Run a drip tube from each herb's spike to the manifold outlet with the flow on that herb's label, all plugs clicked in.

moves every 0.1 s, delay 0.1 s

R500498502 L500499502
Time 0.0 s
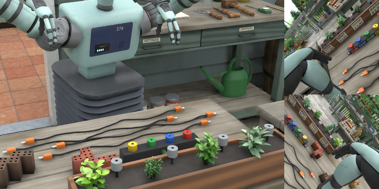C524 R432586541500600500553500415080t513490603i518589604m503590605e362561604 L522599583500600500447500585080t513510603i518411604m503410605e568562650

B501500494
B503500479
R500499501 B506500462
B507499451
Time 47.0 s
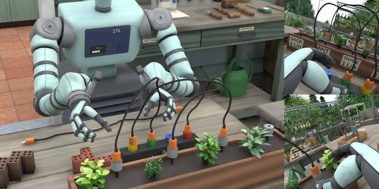C524 R473626474573542446447486416052t513506605i520571605m505571605e418653568 L512643530458545421415512551052t513493605i520429605m505428605e548663630

R480502523503492516500t500501500 L506490522511505489500e509493497
R479504521503492517500 L507490521511505489500
R478504521503492517500 L507490520511505489500
R478504522503492517500 L507490520512504489500
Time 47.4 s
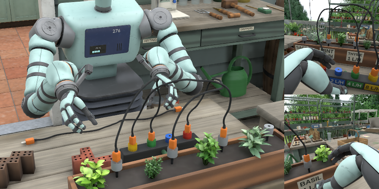C524 R464628484566561457462477410052t513507605i520572605m505571605e408655568 L515639541462564433422517560052t513493605i520428605m505428605e552661629

R479504521503492516500 L507490520512504489500
R479504521503492516500 L507491520511504489500
R479505521503493517500 L507492520511504490500e498494493
R479504521502493517500 L507492520511504490500
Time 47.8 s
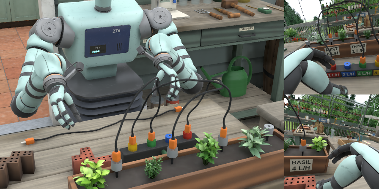C524 R454630494553578466479473406052t513507605i520572605m505571605e399655569 L518636550470580447429518568052t513493605i520428605m505428605e551659626

R479505521503492517500 L507494520511505489500
R478505521503492516500 L508497520512505489500
R477506521503492516500 L508500519511504489500e501496496
R477506521503492517500 L508503519510504488500e541473501
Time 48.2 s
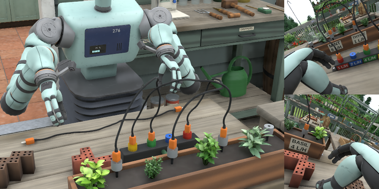C524 R444634503535590474497473404052t513507605i520572605m505571605e389654571 L522634559480591464437517576052t513493605i520428605m505428605e547658623

R478506521503493517500 L510506520511505488500e561455505
R478506522503493516500 L512507522512504489500e553452508
R477507522503493516500 L511507522512504490500e539456508
R476507521503492517500 L509506521512504490500e530460508
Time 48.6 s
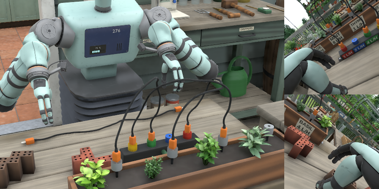C524 R433637512514597480514478403052t513507605i520572605m505571605e379651574 L526638567496598479445515582052t513493605i520429605m505428605e567642625

R476507521503492516500 L509507520512504490500e523464507
R477508521503493516500 L510508520512505490500e518468507
R480512519503493516500 L509512519511505490500e513475507
R482515516503493516500 L508515516511504490500e507482504
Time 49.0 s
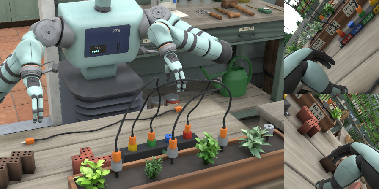C524 R422641522492598484530487405052t513507605i520572605m505571605e369648578 L531641576511599496453509588052t513493605i520429605m505428605e579625629

R486518513503494514500 L506518512509503492500e503491502
R492520509502495511500 L503520508507503494500e501499501
R497518505501497507500 L501518504505502495500e498503499
R499513503501498504500 L500513502503501497500e497505498
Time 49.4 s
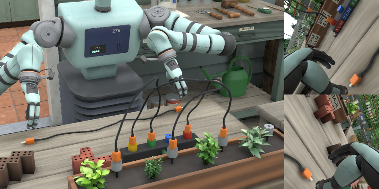C524 R415650527473595485541497409052t513507605i520572605m505571605e364649583 L534650582524597509458502591052t513493605i520429605m505428605e581619630

R500507502 L499507502502501499500
R501501501500500501500
R500498501 L500498501
hold
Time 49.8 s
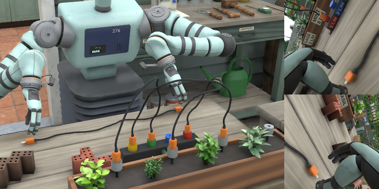C524 R415654527470594486542500409052t513507605i520572605m505571605e364651585 L534654582527596512460500592052t513493605i520429605m505428605e580620630

R500499501t500502500i500497500m500497500 L500499501t500498500i500502500m500503500
R501503501t500504500i500495500m500495500 L500503501500499500500t500495500i500504500m500505500
R501508501500499500500i500495500m500495500 L500508501i500504500m500505500e499504500
R500513501t500504500i500495500m500495500 L500513501t500496500i500505500m500505500e500505501
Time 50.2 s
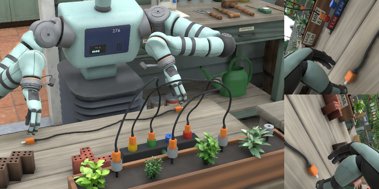C524 R415654527469594486542500409048t513509605i520569605m505569605e364652585 L534655582527596512459500591048t513491605i520430606m505431605e580620630

R500516501t500504500i500495500m500495500 L500516501500499500500t500496500i500505500m500505500e500507502
R501516501t500504500i500495500m500495500 L500516501t500496500i500505500m500505500e499507502
R500514501t500504500i500495500m500495500 L499514502t499496500i500505500m500505500e499509502
R500510501t500504500i500495500m500495500 L499510502t499496500i500506500m500505500e499510502
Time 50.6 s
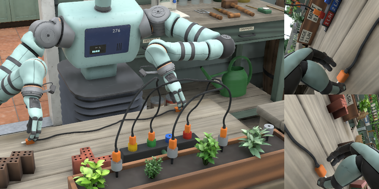C524 R415661527469594485543500410037t513513605i520563605m505563605e365656589 L534662582527596512458500591037t513486605i520436606m505437605e580622630

R500505501t500505500i500495500m500495500 L500505501t500496500i500506500m500505500e500508502
R500501501t500505500i500495500m500495500 L500501501t500495500i500506500m500505500e500504501
Rt500506500i500495500m500495500 Lt500495500i500506500m500505500
Rt500506500i500494500m500495500 Lt500495500i500506500m500505500
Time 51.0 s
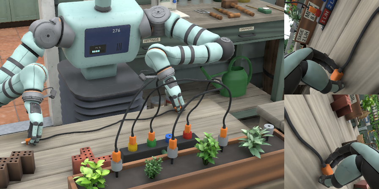C524 R415665527469594485543500410026t513518605i520557605m505557605e365658591 L534665582527596512458500591026t513481605i520443606m505443605e580624631

Rt500506500i500494500m500495500 Lt500494500i500506500m500505500
Rt500506500i500494500m500495500 L500499501t500495500i500506500m500505500
Rt500506500i500494500m500495500 Lt500494500i500507500m500505500
Rt500503499i499498499m500499499 Lt500499499i500502499m500505500
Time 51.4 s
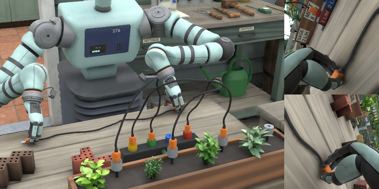C524 R415665527470594485543500410014t513524605i520551606m505551606e365658591 L534665582527596512458500591014t513476605i520449606m505449605e580624631

Rt500511497i499495498m500496498 Lt501490497i499505498m500503498
Rt501519493i498491496m500492496 Lt502482494i498508496m500506496
Rt502523491i498489496m499490495 Lt502475491i498511496m499508495
Rt502519493i498491497m499491496 Lt502477491
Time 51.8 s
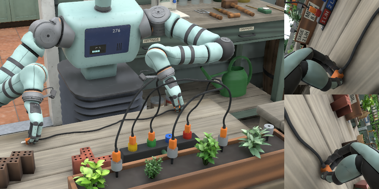C524 R415665527469594485543500410011t513526605i520550606m506550605e365658591 L534665582527596512458500591011t513475605i520451606m505451605e580624631

Rt502516494m499492496 Lt502484495i498508497m499506497
R500498500t502514495i499492497 Lt502481493i497510496m500508496
R502495497500500499500i499492497 L501495497499500501500t502483495i498509497m500507497
R504489492499501498500t502515495m500493497 L504489492498499502500t502484495
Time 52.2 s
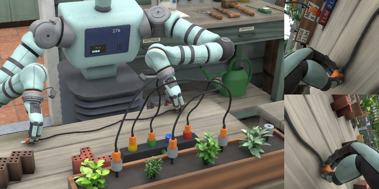C524 R415665527469594485543500410011t513526604i520550605m505550605e365658591 L534665582527596512458500591011t512474604i520451606m505450605e580624631

R506482485499503496500 L508482485496498503500
R509476479498504493500 L511476479495497504500
R513473478498505491500 L513473477493496506500
R515473481498507489500 L514473477491496507500
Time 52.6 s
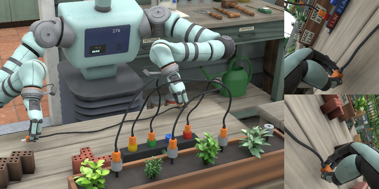C524 R418658520475596485539496408011t513526604i520550605m505550605e368655585 L537658575522597508456502590011t512474605i520451606m505450605e581622631

R517476488497508487500 L515476480490495508500t503482494i498510496
R518480495496508486500 L515479484489494509500t503480493i498511496m500509496
R518484499496509485500 L515481488489494509500t503478491i497512495e505508512
R519485502496509485500 L515483490489495509500t502484495i498509497m500507497
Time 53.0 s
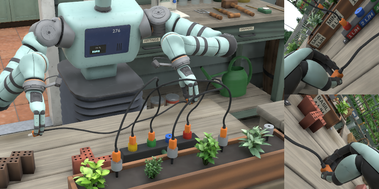C524 R425649514492598484527487405011t513526604i520550605m505550605e375654578 L543648565509599496448509585011t513474605i521451606m505450605e583622635

R520487504497509485500 L515484490488494510500
R520487504497509485500 L515485489488494510500
R519487503497509485500e520510498 L514485489488494509500
R519488503497509485500 L514485490488494509500t503483494i498509496
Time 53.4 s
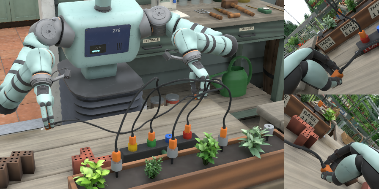C524 R435643515512597479509478403011t513526604i520550605m505550605e382656577 L549641560496598479439514578011t512474605i521451606m506450605e586624640

R519487503496509485500 L514485490488494510500t503484495
R519487504496509485500 L514485490489494510500
R519488504497509485500 L514485490489494510500i498509497
R521488504497509485500 L514485489488494510500
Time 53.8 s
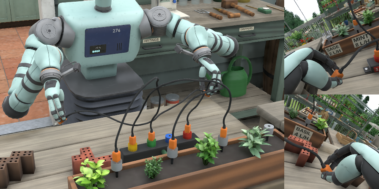C524 R444638515530591471490473404011t513526604i520550605m505550605e391660576 L555635554484591462430517569011t513474605i521451605m506450605e587626644

R525490505497509485500 L515486487489494509500
R530493507497508486500t503517494 L515487485489494509500t502483494
R536495509497508487500t503519493i498491497m499492496 L516489483489494509500
R542498512497508487500t503521492i498490496m499491495e532506504 L518490481490495508500t502481493i497511496m499508496
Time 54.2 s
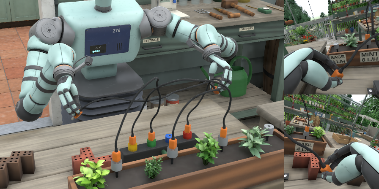C524 R456634517545581463471474408011t513526604i520550605m505550605e402664577 L562629547476580446421517560011t513474605i521451606m506450605e587629646

R546500513497507487500t503521492i498489496m499490495e531505505 L519490479491495508500t503479492i497512495m499509495
R548501514497507487500e533503506 L519490477490495508500t503478492m499510495
R549501514497507488500m500491496e534501507 L519491477490495507500m499509496
R549501514498507488500e530496504 L519490477490494507500
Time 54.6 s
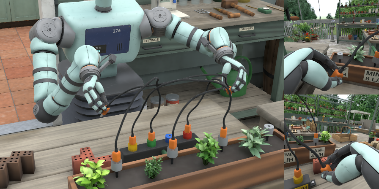C524 R473634521554571455457477413010t513527604i520550605m505549605e418666580 L569626539471570435416514552010t513474604i520451606m506451605e585632643

R548501514498507487500e527493500 L519490477490494508500
R548502514497507487500t502518494i498491497m499492497e529493503 L518491477491495508500
R548503512497507488500t502515495i498492497m499493497e533493507 L518492476491495508500
R546502509498507488500 L518491475490495508500
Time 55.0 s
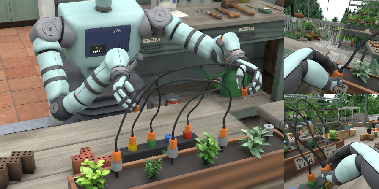C524 R496635527560558446443483419010t513527604i521550605m506550605e431664582 L579622528469556423411510543010t513474605i520451606m506451605e581633637

R539503501498507487500t502517494i498491497 L517494472490495507500
R531505491497506487500t502519493i498490496m500491496 L515498468490494507500
R521506481497506489500t502521492i498489496 L511502467491495507500
R512506476498505490500 L507504469493496506500
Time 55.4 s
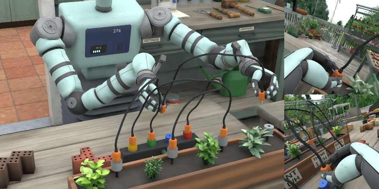C524 R517637527564543436431493428011t513527604i520550605m505550605e444660585 L588620513469539413406504535010t513474605i520451606m506451605e575633628

R505505479499504493500 L504503477495497504500
R501503485500502496500m499490495 L502501485497497502500
R499500493500501498500t502518493i499490496m499492496 L500499493498498501500
R498499498t501515495i499492497m499493497 Lt502484495i498509497m499506498
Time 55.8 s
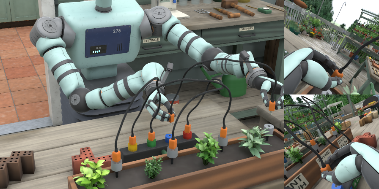C524 R521639518563535431427499432010t513527604i520550605m506550605e447657583 L591622502471530409405500530010t513474605i520451606m506451605e569630620

hold
Lm499506497
hold
hold
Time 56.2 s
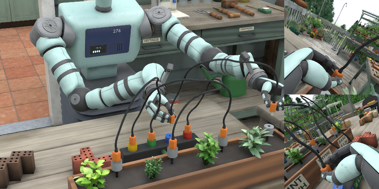C524 R521640518563534431426500433011t513526604i520550605m505550605e447657583 L592622502472529409405500530011t513474605i520451606m505450605e568630619

R498498500 L497497501
R497498500
hold
hold
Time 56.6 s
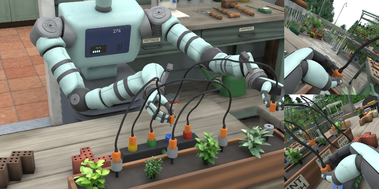C524 R521639517563534431426500433011t513526604i520550605m505550605e447657583 L591621502472529409404500530011t513474605i520451606m505451605e568630619

hold
hold
R499503500 L497503501
R499508500 L497508501
R498510500 L497510501
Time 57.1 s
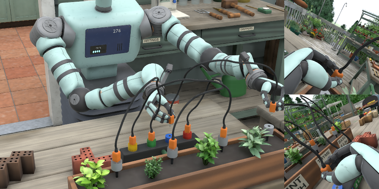C524 R521640517563534431426500432011t513526604i520550605m505550605e447657583 L591622502472529409404500530011t513474605i520451606m505451605e568631619

R498510501 L498510501
R499508501 L498509502
R499506501e497499497 L498507502
R499505501 L498504501
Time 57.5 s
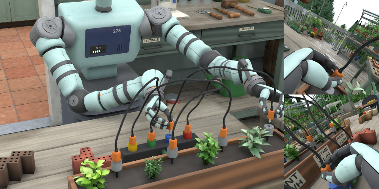C524 R521645517563534431426500433011t513526604i520550605m505550605e445659584 L591628502472529409404500530011t513474605i520451606m505451605e567633619

R498504500 L498504501
R498504500 L498504501
R499503501 L498503501t501484495m500506498
R499501501 Lt500483494
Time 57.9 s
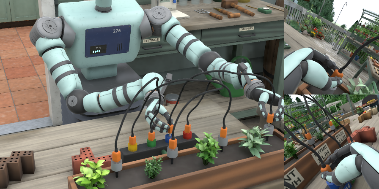C524 R521648517563534431426500433011t513526604i520550605m505550605e444659584 L591630501472529409404500530011t513474605i520451606m505451605e566634620

Rt502516495 Lt500481494i498511496m500508497
Rt502518494i498491497m500491496 Lt501480492i498512495m500509496
Rt502520492i498490496m500490495 Lt501479492i498513495m499510495
Rt502521492i498489496
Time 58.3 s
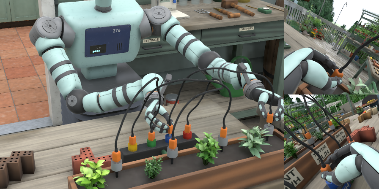C524 R521648517563534431426500433011t513527604i520550605m505550605e444659584 L590630502472529408405500530010t513474605i520451606m506450605e566635620

hold
hold
hold
L499498501
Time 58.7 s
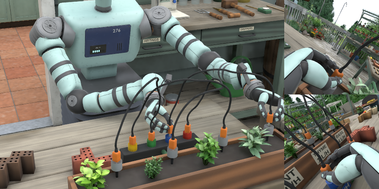C524 R521648517563534431426500432010t513527604i521550605m506550605e444659584 L591630502472529408405500530010t513474605i521451606m505450605e566635620

L499496501e502494499
L499495501
L498495502t501485495i498509497m500506498
L498497503
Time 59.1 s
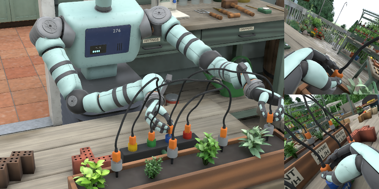C524 R521648517563534431426500432010t513527604i521550605m506550605e444659584 L591630502472529409404500530010t512474605i521451606m505450605e567633620

L498500502m500506497
L499502501m500507497
L499503501
Lt502484494i498510496
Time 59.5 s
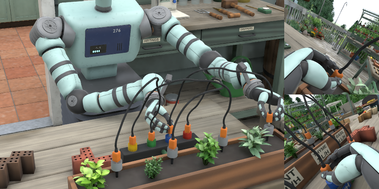C524 R521648517563534431426500432010t513527604i521550605m506550605e444659584 L590630502472529409404500530011t512474604i521451606m505450605e567634620

Lt502482494i498511496m500509496
Rt502515496i498493498m498493497 Lt502480492i497512495m499510495
Rt502517494i498492497m498492496 Lt502479492
Rt502519493i498490496m499490495
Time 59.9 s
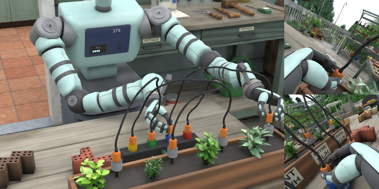C524 R521648517563534431426500433011t513527604i521550605m506550605e444659584 L590630502472529408404500530010t513474604i521451606m506450605e567634620

Rt502521492i498489496
hold
L498500501
L498497501
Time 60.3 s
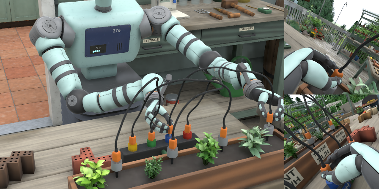C524 R521648517563534431426500433010t513527604i521550605m506550605e444659584 L591630502472529408404500530010t513473604i520451606m505450605e567634620

L499495500
L499495498
L499497498t501485495i498510496m500507497
L499499499
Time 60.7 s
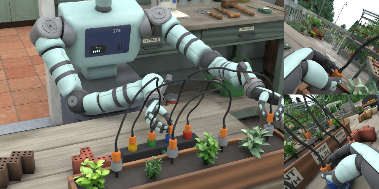C524 R521648517563534431426500433010t514527604i521550605m506550605e444659584 L591629501472529409404500530010t512474604i520451606m504450605e567633620

L499500501
L498502501i499509497
L498502501
hold
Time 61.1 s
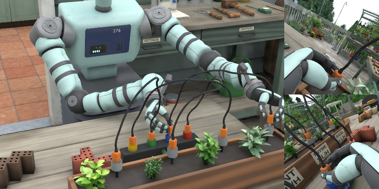C524 R521648517563534431426500433010t514527604i521550605m506550605e444659584 L591630501472529409405500530011t512474604i520451606m505450605e567633619

L499500501t502482494i498510496m500507497
Lt502484495i498509496m500506497
Lt502482494i498510496m500507497
Rt502523490i497488495m499488494 Lt502478492i497512495m500509496
